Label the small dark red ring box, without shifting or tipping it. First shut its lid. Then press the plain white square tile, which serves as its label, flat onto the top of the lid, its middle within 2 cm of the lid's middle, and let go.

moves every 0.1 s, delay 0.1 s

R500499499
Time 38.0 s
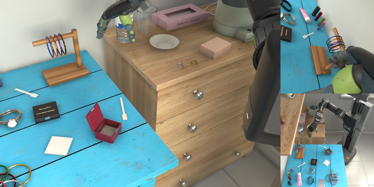C539 R482604444500600500403500525083t516498613i525600610m507602614r489602610l471598591e581564464

Rt500499500i500501500
Rt500496499i500506498m500503499r500502499
Rt500490497i500511494m500508496r500506497l499503498
Rt500487495i500513492m500513493r500509495l499505496
Rt500488495i500512492m500512492r500512492l497511491
Rt500492496i500506495m500508494l498510492
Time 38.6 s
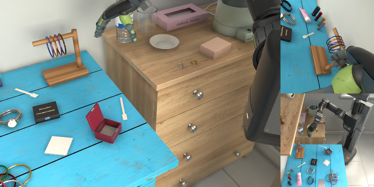C539 R482604444500600500403500525083t516488610i525611604m507611610r488608607l470599590e581564464

Rr500506495
Rr500504497
Rl499503497
R501501491501501502500l499503497
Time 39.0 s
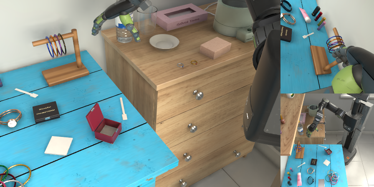C539 R482604444500600500403500525083t516482607i525615600m507617605r488616601l468607583e581564464

R502503478503503505500
R504506464505505509500
R505510454507506512500
R505513448508506513500
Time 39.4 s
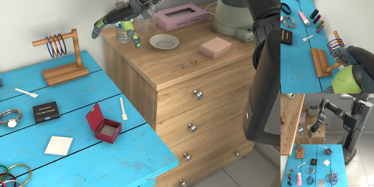C539 R483606435491599505405490530083t516482607i525615600m507617605r488617600l468609582e580561463

R505515447507507513500
R505517447507508513500
R504518449507508513500e448475465
R504521450507507514500e439482455
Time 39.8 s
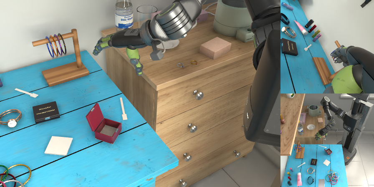C539 R485612414474595518413469537083t516482607i525615600m507617605r488617600l468609582e564549452

R504524452506507514500e436492446
R504524458505506512500e443502445
R503523466505504509500e455511452
R502515480503502506500
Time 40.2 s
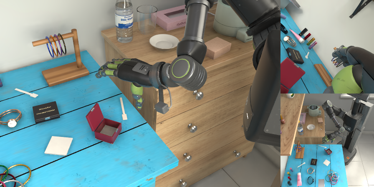C539 R486622396459586529424450541083t516482607i525615600m507617605r488617600l468609581e541549430

R501507492501501503500
hold
hold
hold
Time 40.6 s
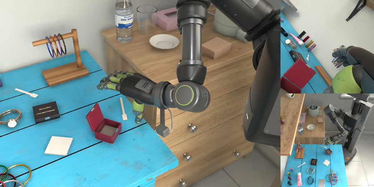C539 R487625392456584532427446542083t516482607i525615600m507617605r488617600l468609581e538551427

R504502495
R506505491500501499500
R499508493
R488510498500501499500
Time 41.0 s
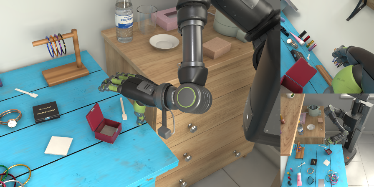C539 R488626390457584532427447542083t516482607i525615600m507617605r488617600l468609581e536552424

R478516503
R474522505
R477523506
R483521507
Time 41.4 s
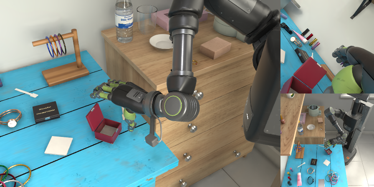C539 R479634391458585532426447543083t516482607i525615600m507617605r488617600l468609581e532557422

R489514507
R492506506
R496501503
hold
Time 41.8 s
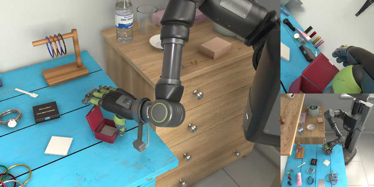C539 R474639394458585532426447542083t516482607i525615600m507617605r488617600l468609581e531559422

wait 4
R500499499
hold
R501499499
R501499499
hold
hold
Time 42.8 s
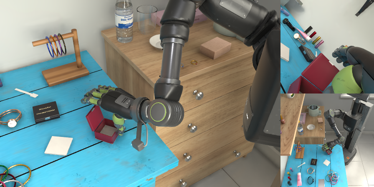C539 R474639394458585532426447542083t516482607i525615600m507617605r488617600l468609581e531559422

Ri501494505m500494506r500494505l500494505
Rl502492507
Ri503494505m500493506r500494505l502491507
Ri505493504m500491504r500493504l503491506
Ri504483506r500493504l502492504
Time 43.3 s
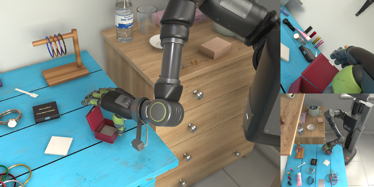C539 R474639394458585532426447542083t516482607i527609605m507611611r488611605l469601589e531559422

Ri502483506r500494503
Ri499483504r500496502
Ri498483502r500498501l501498501
Ri497483501l501497502
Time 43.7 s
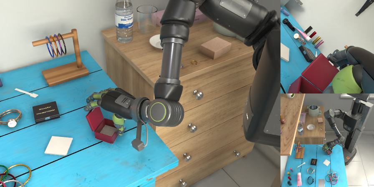C539 R474639394458585532426447542083t516482607i530591611m507605613r489605609l471594592e531559422

Ri497483500
Ri497484499l500501500
Ri498484497
Ri498484496
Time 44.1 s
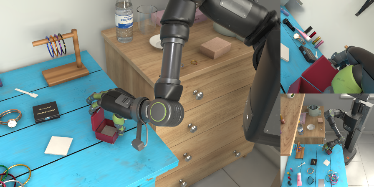C539 R474639394458585532426447542083t516481607i526572611m507605613r489604609l472592594e531559422

Ri498485495l500501499
Ri499489497m500488501r500494502l500491504
Ri498486493m500482502r500488503l498489504
Ri498486492m501483502r500483504l496487505
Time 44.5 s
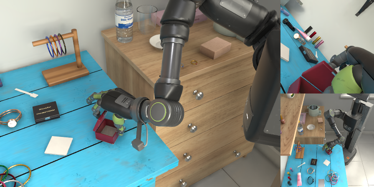C539 R474639394458585532426447542079t516482607i525555607m507599614r489601610l472588595e531559422

Ri498487491m501484500r499482503l497485503
Ri499488490m499483498r497482501l498485502
Ri499489489m499483497r498482500l501485501
Ri498490489m499484496r499482498l503486499
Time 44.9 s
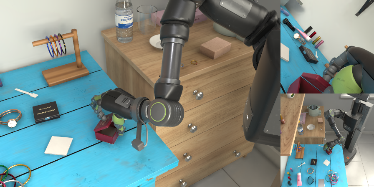C539 R474639394458585532426447542060t516482607i522539596m507577614r487579613l468571599e531559422

Ri499497494m499484494r500483497l504486498
Ri500502499m499485493r501483496l504487497
Ri501504500m499486492r501484494l504487495
Ri501503499m500487491r501485493l504488495
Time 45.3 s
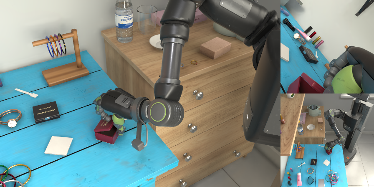C539 R474639394458585532426447542048t516482607i521535589m505558607r487558610l472554597e531559422

Rm500488490r501487493l503491495
Rm500489489r501490493l502494495
Rm500491490r501493494
R503491499m500494491r500496495l501497496
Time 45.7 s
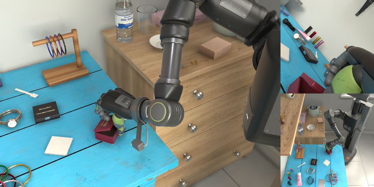C539 R474639394458585532426447542042t516482607i522537587m505543595r488543601l476543591e531559422

R505482498m500497493r500497496l501497496
R503475498m500499494r500498496l501497496
R499473499m500500495r500498496l501497496
R493475503m500500496r500498496l501498496
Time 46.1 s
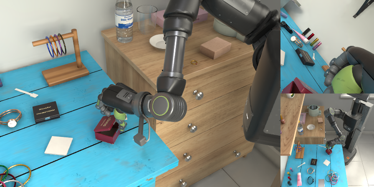C539 R475631394458585532427447543040t516482607i522537587m505539586r488539596l477539586e535554424

R487478505r500499496l501498496
R484486506r500499496l500499496
R484494506r500499496l500499496
R490504504498500499500r500499495l500499496
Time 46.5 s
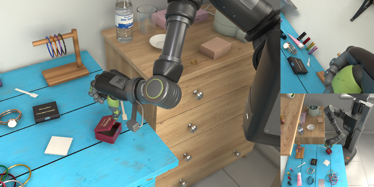C539 R470624396458585532426447542040t516482607i522537587m505539583r488537591l477537581e537552427

R497511502495499498500r500499495l500499496
R503515500494498498500r500499495l500499496
R504516499494498498500r500500495l500499496
R503515499r500500495l500500496
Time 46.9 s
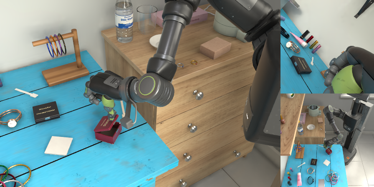C539 R469628397460588526424452545040t516482607i522537587m505539583r488536585l477536576e537554429

R501513498r500500495l500500496
R501510499l500500496e495508501
R500508499e496507502
R500507500l500500499e497505500
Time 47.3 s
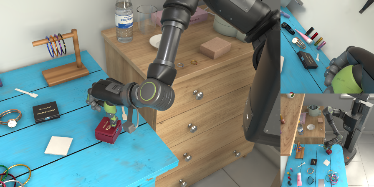C539 R469633396460589524424454545040t516482607i522537587m505539583r488536579l477536571e535557429

R500508500t501501500
hold
R500508500501500500500
hold
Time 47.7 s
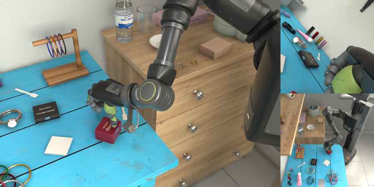C539 R469634396461589523423455546039t515483607i522537587m505539583r488536579l477535570e535557430

hold
R500496500
R500485499501499501500
R494477497498496498500
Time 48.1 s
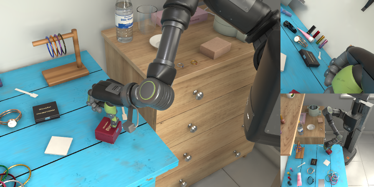C539 R469633396462590523423456545039t516483607i522537587m505539583r488536579l477535570e536555430

R489477494495491493500
R483483492493489491500
R479491490492488491500
R477498488492488490500
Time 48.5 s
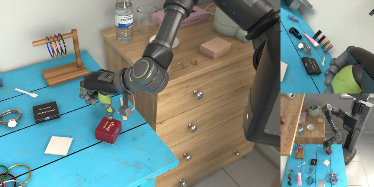C539 R464625393469594511414467538039t516483607i522537587m505539583r488536579l477535570e541553436

R477503488492488490500
R477506489492488490500
R478509490492488490500
R479511489492488490500
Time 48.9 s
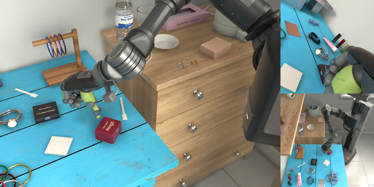C539 R455627388483599496405485525039t516483607i522537587m505539583r488536579l477535570e538558436

R480512490492488491500
R484512492493490493500
R489510494495493495500
R495505496497496497500
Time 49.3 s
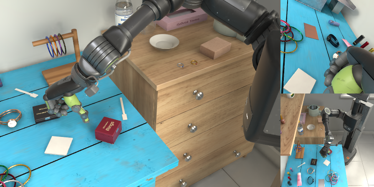C539 R447632385497599485401499511039t516483607i522537587m505539583r488536579l477535570e534565435

R499501498
hold
hold
hold
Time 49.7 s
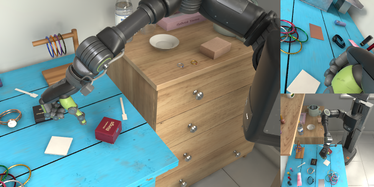C539 R447633384499599483400501509039t516483607i522537587m505539583r488536579l477535570e534566435

Ri500501501
Rt500501501i501506508m500501499
Rt500505503i501524521m500503496r500501497l500500499
Rt500511505i499547523m501506494r500503494l500502498
Rt500513505i497555513m501508490r500506488l499504492
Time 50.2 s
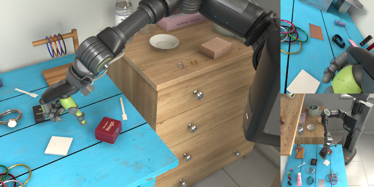C539 R447633384499599483400501509047t516487610i523558607m505542579r488537576l477536569e534566435

Rt500511504i496541502m501507494r499509488l498507490
Ri495521497r500507491l498505492
Rm500503499l499503497
Ri498502499m500502498r500502499l500501500
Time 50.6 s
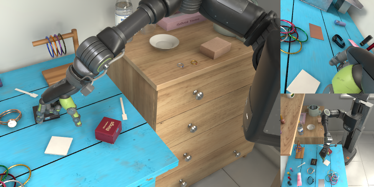C539 R447633384499599483400501509061t516498613i518600609m506549572r488545564l475542559e534566435

R500501498t500503500i499498500l499502499
R498511493500501499500t500505500i500496501
R497521487i500495501
R497527486500501499500t500504500i500496499
R498527489t500504500
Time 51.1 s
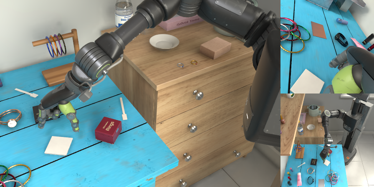C539 R446639381500599483401502510053t516502614i517592611m506550570r488546564l474544558e530569431

R499524495500501500500t499504499i499500498
R500520498i499501500
R500514499t500507500i500494500r500500499l501500499
R501508499t500501498i500500499r501500500l501500500
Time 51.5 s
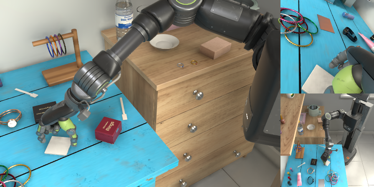C539 R445649379501599483401503511048t516507613i517592610m506550570r488546564l474544558e528573429

R501504500i500501499r501500500
Rr500500501
Rt501501499i500502500
Rt501502499
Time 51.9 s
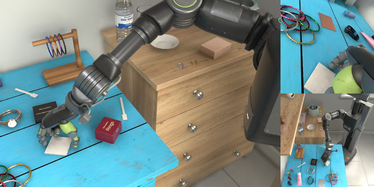C539 R445650379501598483401503511048t516507611i517591609m506550570r488546564l475544558e528573428

hold
Rt501505495i501496494
R500504500t501507493
R500504500t501506493i501496494
R500503500t501505493i501497494
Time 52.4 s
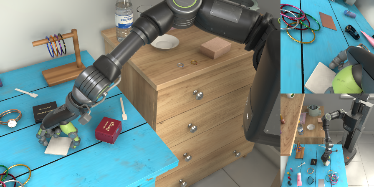C539 R445651379501599483401503511041t517512606i518587604m506550570r488546564l475544558e528574428

R500502499t501505494i501496494
R500502499t501505495i501496495
Rt500503501i500498501
Rt500505501i500495502m500499499r500500498l500500499
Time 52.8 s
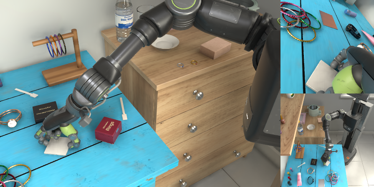C539 R445652379501599483401502511035t518516600i519585598m506550570r488546564l475544558e528574428

Rt500507499i500493500m500499497l500500498
Rt501508497i501493498r500500497
Rt501509497i501492498m500500497l500500498
R501500500i501491498m500500498r500500498l500500498
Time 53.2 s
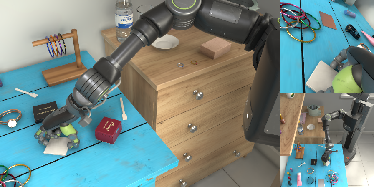C539 R445652379500599483401502511035t518516600i519584599m506550568r488546562l475544556e528574428

R501496500t501510497m500500498r500500498
R501490500t500511497i501490498m500500498r500500498
R503478500500502500500
R507469501500505500500t500512497i501488498m500500498r500501498l500501499
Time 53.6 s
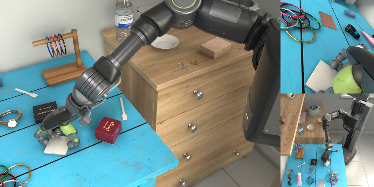C539 R445649379501599483401502511035t518516600i519584599m506550565r488546559l474544554e529572429

R518463505500507500500t501513496
R529462509500508500500
R541469513500509499500t502515496i502486498m500500499r500500499l500500499
R549481516500509499500
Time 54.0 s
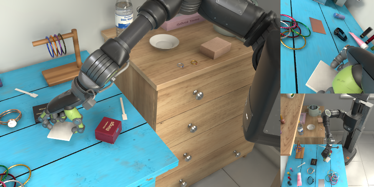C539 R454635382498598483402502521034t518516600i518585599m506550564r488547558l474545553e536561436

R552493518500508499500t502516496i502485497m500501499r500500498l500500498
R552500517500508499500
R544504514500507499500t502517495i502483496m500500499e523497521
R533505510500506499500
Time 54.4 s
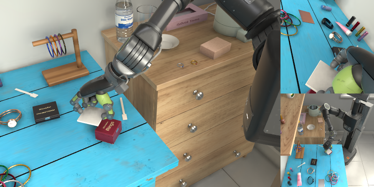C539 R474632389496598482406502533035t518516600i519584599m506550563r488547556l474545552e548555446

R518504506
hold
R501501499
hold
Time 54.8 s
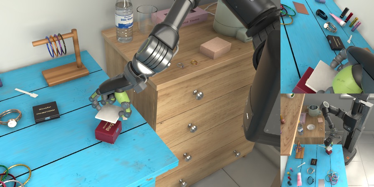C539 R480633392496598482407503537035t518516600i519584599m506550562r488547556l474545551e550556448

hold
hold
R497510496500499500500
R494520493500498500500
